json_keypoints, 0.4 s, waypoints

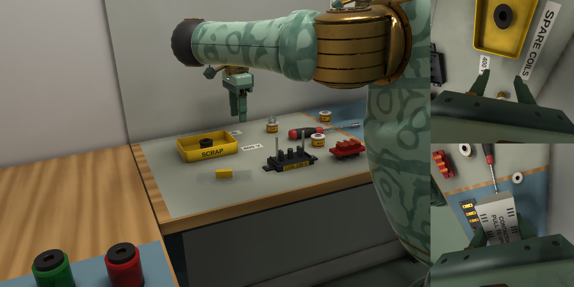R 545 -149 1019, -1 1 -100, 100 0 -1, 54. L 597 224 884, -1 1 -100, 100 0 -1, 53. Base. Camera -384 592 1220, 89 -26 -37, -32 -95 -8
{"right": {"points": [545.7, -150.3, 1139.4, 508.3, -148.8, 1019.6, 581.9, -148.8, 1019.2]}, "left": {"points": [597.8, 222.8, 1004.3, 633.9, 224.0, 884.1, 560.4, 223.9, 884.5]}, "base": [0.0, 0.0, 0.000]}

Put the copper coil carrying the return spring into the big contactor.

{"right": {"points": [545.6, -150.5, 1139.8, 513.2, -148.9, 1020.0, 576.7, -148.9, 1019.7]}, "left": {"points": [622.0, 109.9, 993.2, 658.4, 110.7, 873.1, 585.0, 110.6, 873.3]}, "base": [0.1, 0.1, 0.000]}
